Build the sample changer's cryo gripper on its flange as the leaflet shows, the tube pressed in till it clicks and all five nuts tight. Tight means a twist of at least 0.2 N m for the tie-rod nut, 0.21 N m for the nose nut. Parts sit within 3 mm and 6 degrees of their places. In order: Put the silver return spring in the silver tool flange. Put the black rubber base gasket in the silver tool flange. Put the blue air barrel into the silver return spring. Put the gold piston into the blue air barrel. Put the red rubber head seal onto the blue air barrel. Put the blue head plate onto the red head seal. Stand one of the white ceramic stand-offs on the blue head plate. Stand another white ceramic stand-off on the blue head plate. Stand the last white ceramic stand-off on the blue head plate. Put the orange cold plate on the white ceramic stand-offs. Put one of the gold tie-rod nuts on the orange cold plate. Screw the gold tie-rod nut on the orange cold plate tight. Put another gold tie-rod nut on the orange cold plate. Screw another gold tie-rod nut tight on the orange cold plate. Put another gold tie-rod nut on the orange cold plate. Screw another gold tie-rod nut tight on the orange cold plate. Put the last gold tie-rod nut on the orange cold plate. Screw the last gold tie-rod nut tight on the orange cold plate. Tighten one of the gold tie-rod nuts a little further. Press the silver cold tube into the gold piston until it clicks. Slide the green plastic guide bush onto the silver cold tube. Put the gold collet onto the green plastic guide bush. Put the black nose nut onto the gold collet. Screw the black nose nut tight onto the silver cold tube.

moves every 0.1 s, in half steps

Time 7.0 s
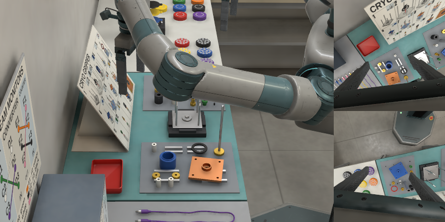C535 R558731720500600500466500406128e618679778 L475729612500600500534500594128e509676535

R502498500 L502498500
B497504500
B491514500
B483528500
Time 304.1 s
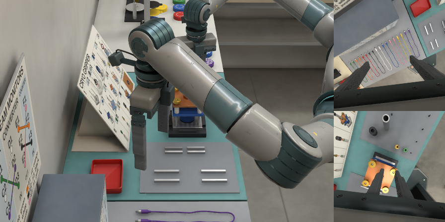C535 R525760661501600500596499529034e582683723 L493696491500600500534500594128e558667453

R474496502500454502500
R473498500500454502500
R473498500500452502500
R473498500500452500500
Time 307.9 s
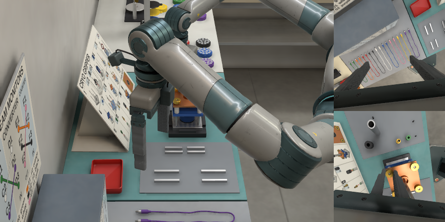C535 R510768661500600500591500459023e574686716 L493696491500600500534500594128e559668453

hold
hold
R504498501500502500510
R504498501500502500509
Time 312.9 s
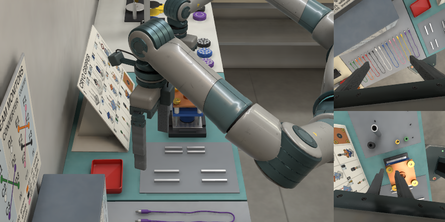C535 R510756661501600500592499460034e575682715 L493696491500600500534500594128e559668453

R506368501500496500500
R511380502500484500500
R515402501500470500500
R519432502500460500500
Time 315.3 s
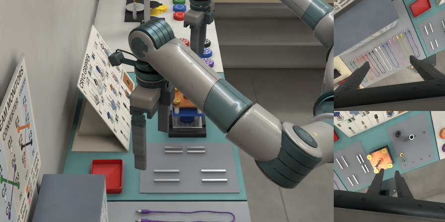C535 R527734661499600501546500589034e584678723 L493696491500600500534500594128e558668453

R519532502500462500500
R515536501500472498500
R512538499498480498500
R508538500498488500500
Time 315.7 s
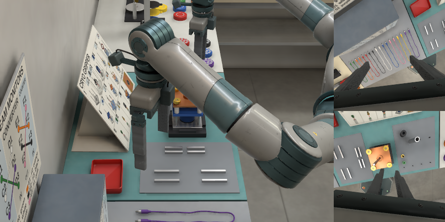C535 R529740661500600500531500595034e584683725 L493696491500600500534500594128e558668453

R506540501
R504540501
R502540502500498500500
R502540502
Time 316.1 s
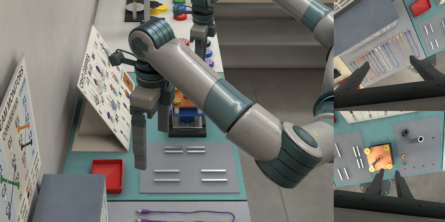C535 R529747661500600500529500596034e584687726 L493696491500600500534500594128e558668453

R502540502e494518501
R502538502
R502538502
R502540502
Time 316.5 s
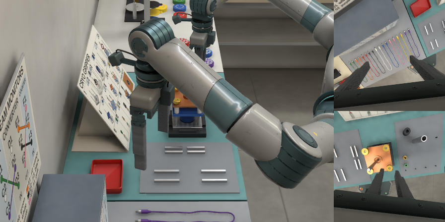C535 R529754661500600500529500596034e583690727 L493696491500600500534500594128e558668453

R504540501
R504540501
R502540500
R502538500
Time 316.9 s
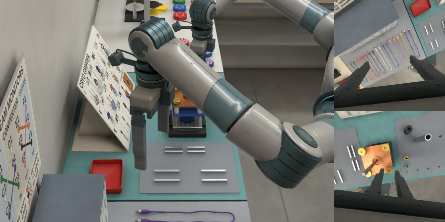C535 R529761661500600500529500596034e583694727 L493696491500600500534500594128e558668453

R502536502
R502526502
hold
hold
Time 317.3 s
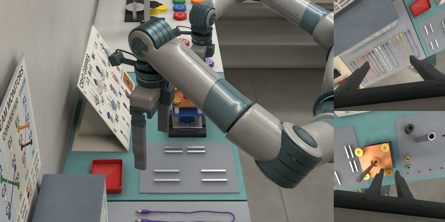C535 R529765661500600500529500596034e582696728 L493696491500600500534500594128e558668453

hold
hold
R504510501
R504520501
hold
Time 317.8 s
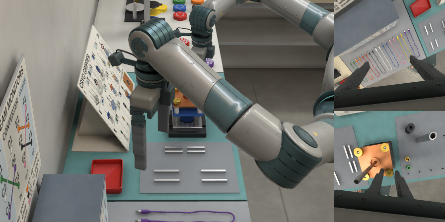C535 R529767661500600500529500596034e582697728 L493696491500600500534500594128e558668453

R502510502
hold
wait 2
R502500500500500500492
hold
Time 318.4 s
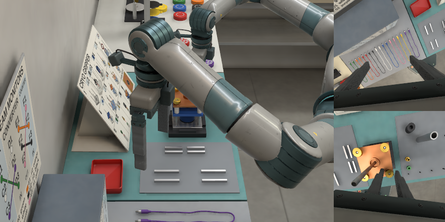C535 R529768661500600500529500596034e582698728 L493696491500600500534500594128e558668453

hold
R502498502500500500492
hold
hold
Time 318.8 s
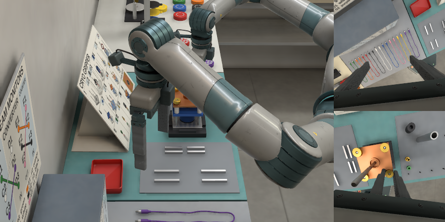C535 R529768661500600500529500596025e582698728 L493696491500600500534500594128e558668453

R502498502500518500500
R502498502500548500492
R502498502500584500500e499486496
R502498502500614500500
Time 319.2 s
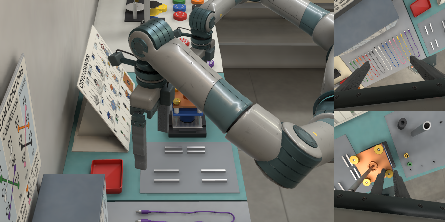C535 R529768661500600500555500583024e582698728 L493696491500600500534500594128e558668453

R502498500500634500500
R504498499500642500500
R502498502500648500500
R502498502500650500500e499482494
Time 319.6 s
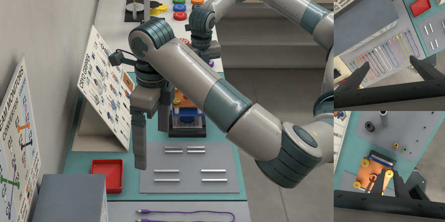C535 R529768661500600500598500520026e582695727 L493696491500600500534500594128e558668453

R502498502500626500500
R504498501500580500500
R504498501500538500500
hold
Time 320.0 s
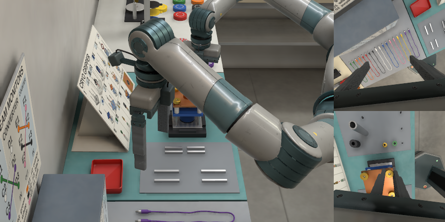C535 R529768661500600500597500475023e583693727 L493696491500600500534500594128e558667453

hold
R504498501500502500492
hold
R502498502500502500511
hold
